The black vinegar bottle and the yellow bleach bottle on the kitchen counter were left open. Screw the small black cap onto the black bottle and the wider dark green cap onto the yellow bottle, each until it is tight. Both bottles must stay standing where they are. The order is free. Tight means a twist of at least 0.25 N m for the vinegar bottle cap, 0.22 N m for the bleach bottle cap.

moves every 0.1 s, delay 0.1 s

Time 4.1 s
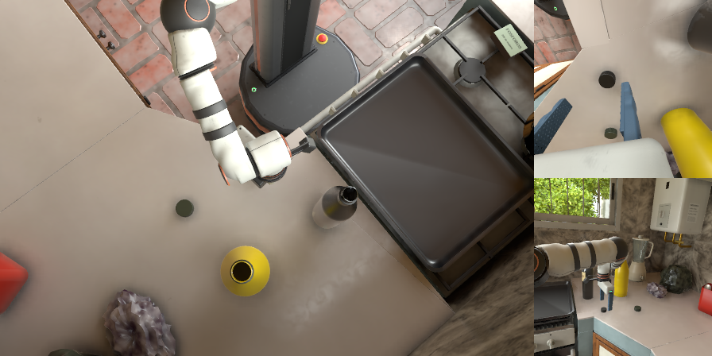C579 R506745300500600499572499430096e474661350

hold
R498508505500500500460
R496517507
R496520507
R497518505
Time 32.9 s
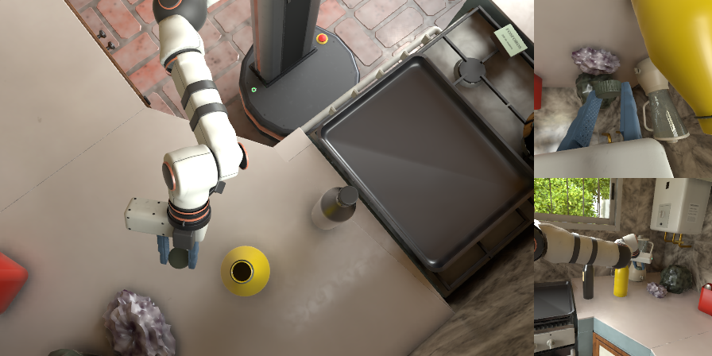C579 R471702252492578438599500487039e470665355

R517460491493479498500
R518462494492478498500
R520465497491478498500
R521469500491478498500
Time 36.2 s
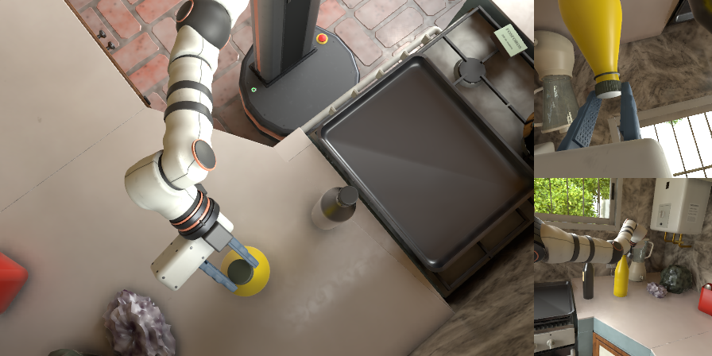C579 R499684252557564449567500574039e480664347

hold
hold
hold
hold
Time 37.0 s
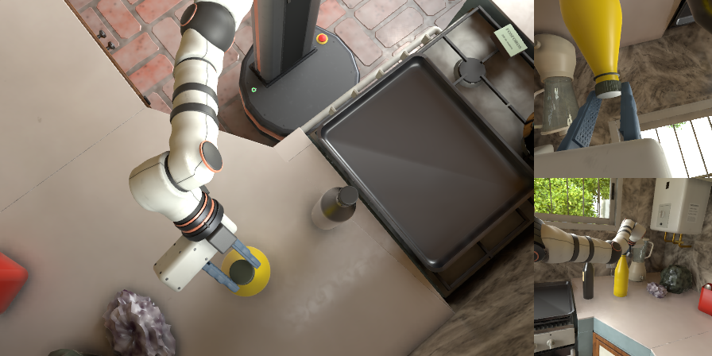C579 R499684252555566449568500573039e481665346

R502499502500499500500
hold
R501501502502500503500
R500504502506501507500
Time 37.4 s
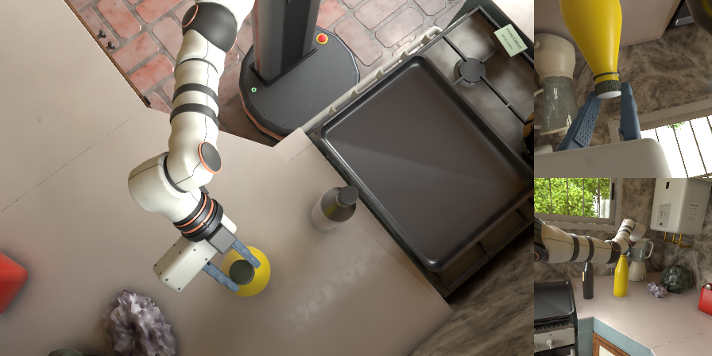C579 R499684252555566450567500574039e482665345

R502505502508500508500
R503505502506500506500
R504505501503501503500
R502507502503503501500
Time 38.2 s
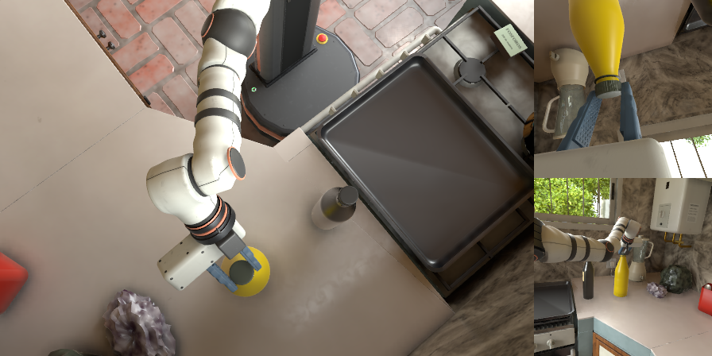C579 R499686251541575449578500562039e490665342

R504510496503526500500
R503510495503528499500
R503510494503528499500
R503510494503528499500
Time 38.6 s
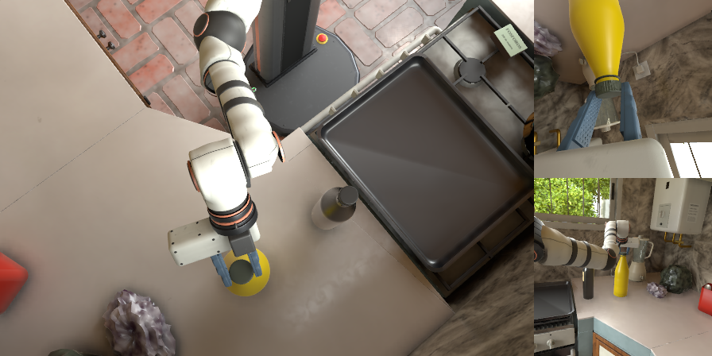C579 R499686249518575436596500526039e486672346

R502510494503528499500
R501510494503528499500
R500510495502528499500
R500510495502529499500
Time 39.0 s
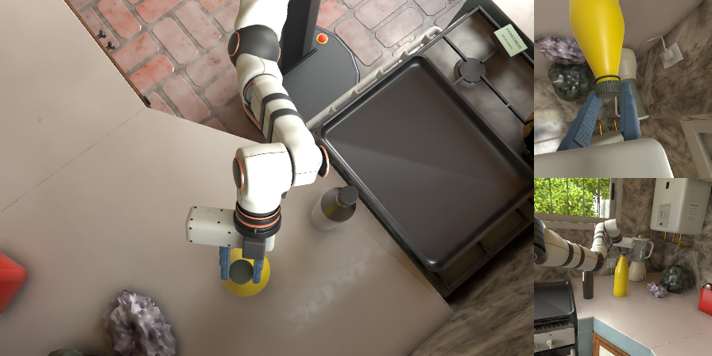C579 R499686247489575435599500484039e499677342

R500509496502522499500
R502509498502510499500
hold
hold
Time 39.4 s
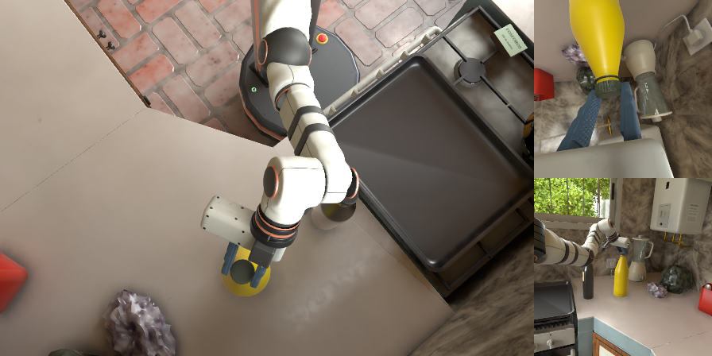C579 R498686246473575440592500460039e512675339

R502509499502500498500
hold
hold
R502505501501500499500
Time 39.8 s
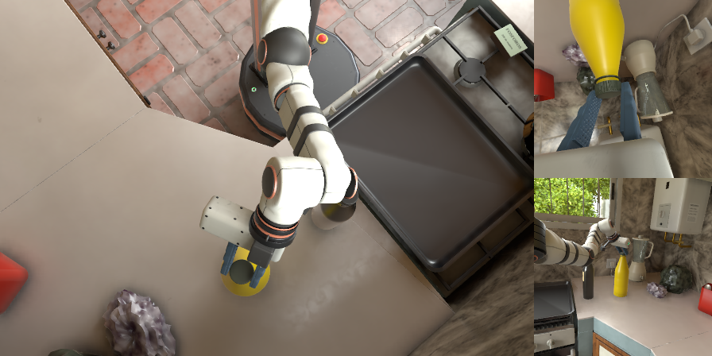C579 R498686246473575440592500460039e512674339

R502501503501500500516
R501500502
hold
R501499503500500499500
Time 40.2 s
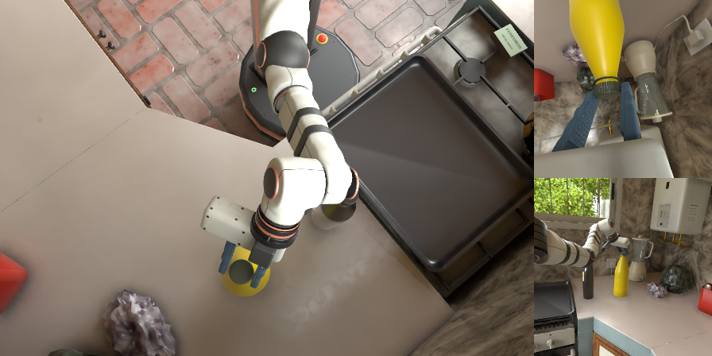C579 R498686246473576440592501460052e512675339

hold
R502498503500495500500
R505498503500488500500
R505500504500479500500
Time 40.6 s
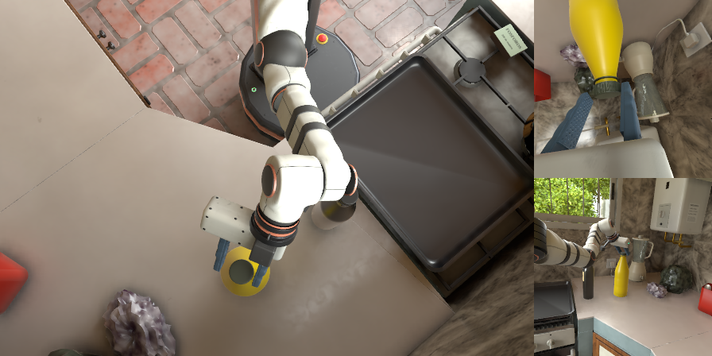C579 R499686246477576439594500465055e511676340

R503499506500473500500
R502499509500470500500
R502498510500469499500
R503498509500469499500
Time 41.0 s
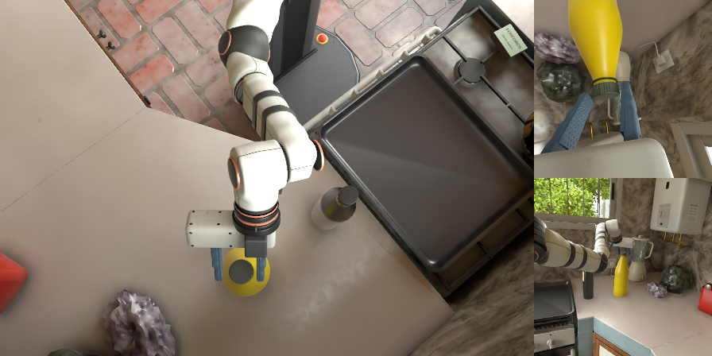C579 R500686248503576435600501505055e495677344

R502498509500469499500
R500498508500469500500
R498498507499470500500
R497498505499477499500
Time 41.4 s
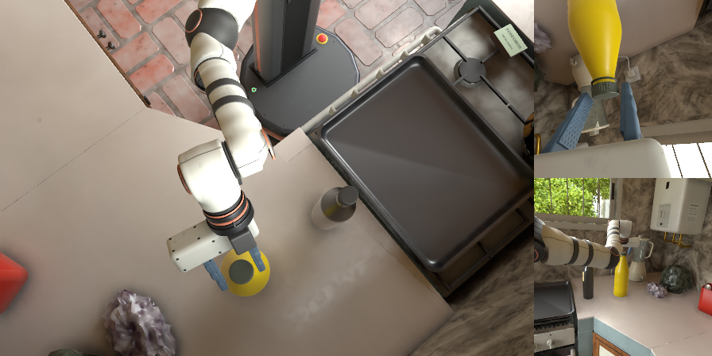C579 R500686251532576444587500550055e482670347

R497499503500485499460
R499500502500492500460
R501499502500497501460
R501499503
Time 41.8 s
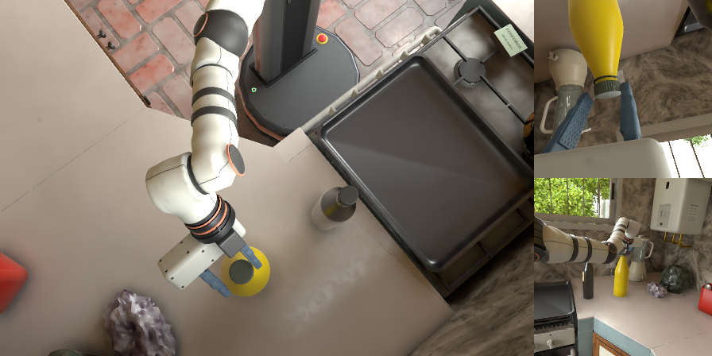C579 R499686252544575451574500567048e487666343

R501500503500501500462
hold
hold
R501502501501502500500
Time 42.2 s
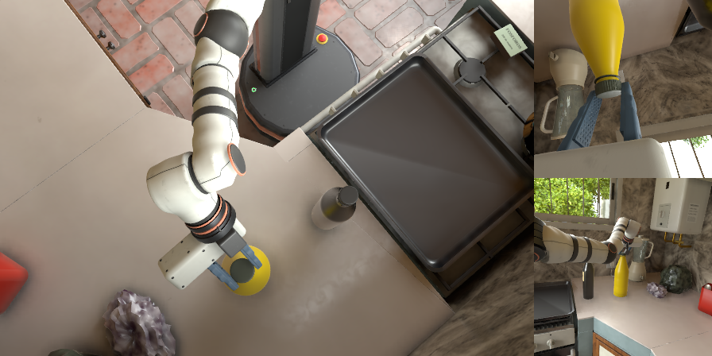C579 R499686252544576451575500566038e487666343

R502505499502504500500
R502507499502509500500
R503508498502514500500
R502508497502520499500
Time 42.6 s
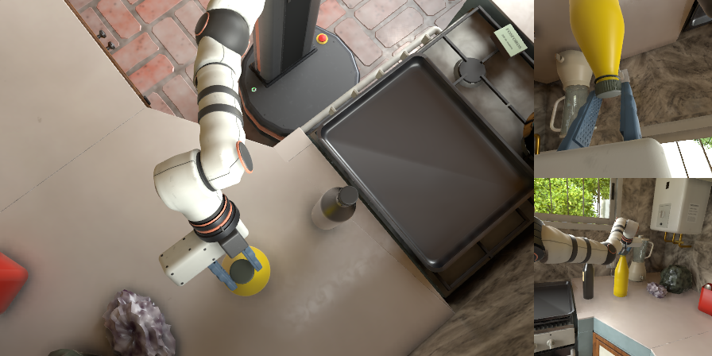C579 R499686251538576447581500558038e487667344

R503508496502524499500
R503508496503525500500
R502509495503525499500
R502509495502526499500
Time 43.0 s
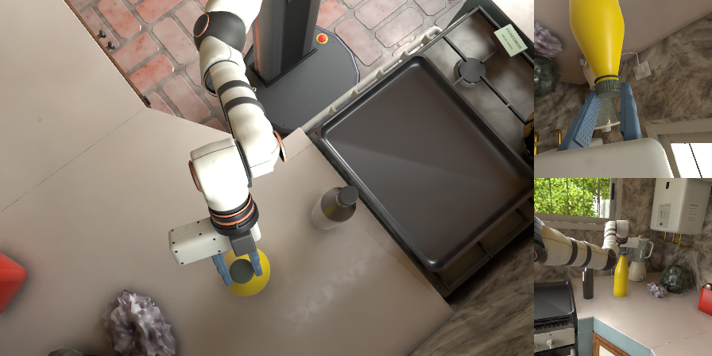C579 R499686249517576437597500526038e485672346

R501509496502526499500
R501509495503526499500
R500509495503526499500
R500509496502527499500
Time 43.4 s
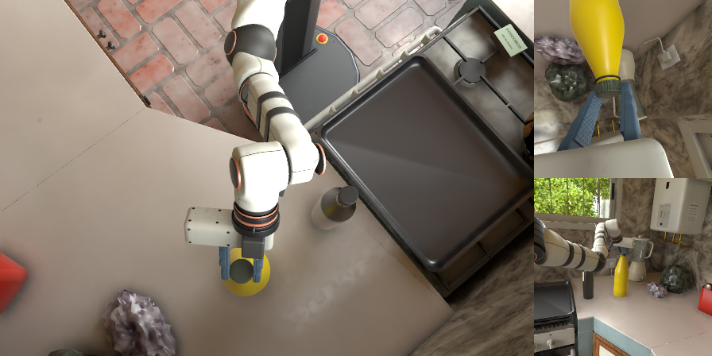C579 R499686247492576435599500487038e498677343

R500508497502525499500
R501508498502515499500
hold
hold
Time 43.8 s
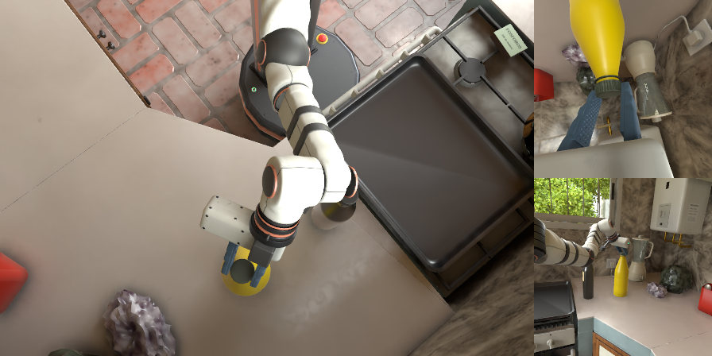C579 R498686246473575440592500460038e512675339

R501504501501501499500
R502501503500501500517
R502500503
hold
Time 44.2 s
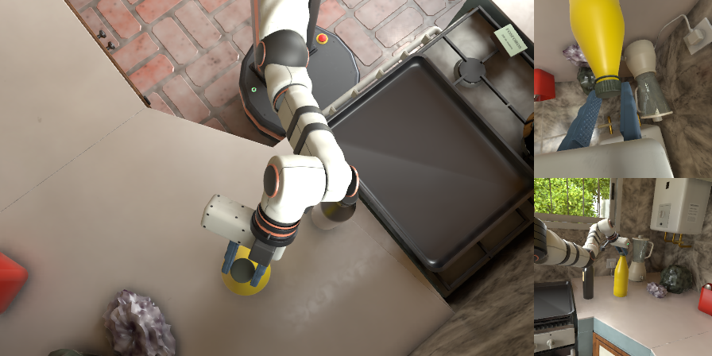C579 R498686246473575440591500459041e511676340

hold
R501498503500499500500
R503498502500494500500
R505499502500488500500
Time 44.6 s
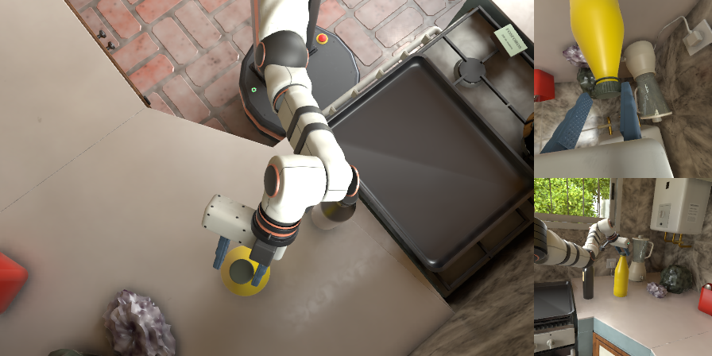C579 R499686246474575440592500461056e511676340

R505500504500480500500
R503499507500473499500
R502498508500469499500
R502498509500468500500
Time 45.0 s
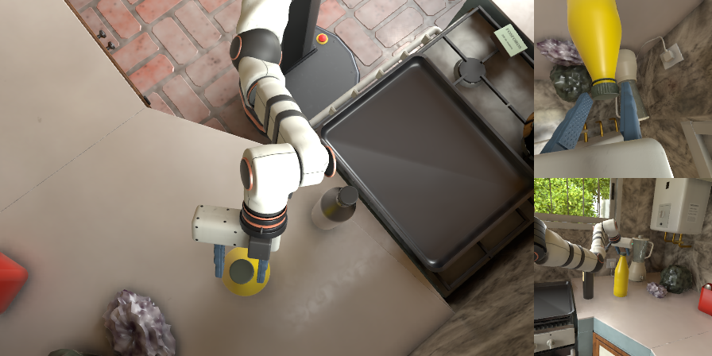C579 R500686248496576435600500493056e500678342

R502498509500469500500
R502498509500469499500
R501498509500469499500
R498498507500471500500
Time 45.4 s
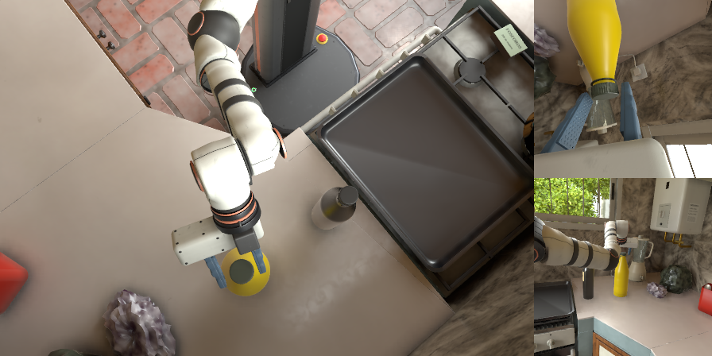C579 R501686251526576440592500540056e483672347

R496498505499477500500
R498499503499484499460
R499500502500492500460
R501499502500498500460
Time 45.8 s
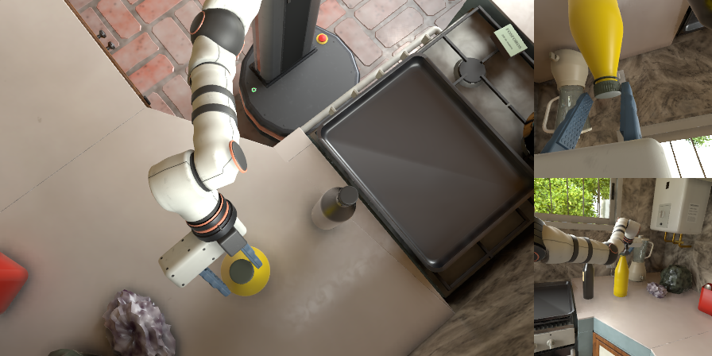C579 R499686252544575451575499566049e485667344

R501499503500501500461
R501500503
R501502501501502500500
R502505499502504500500
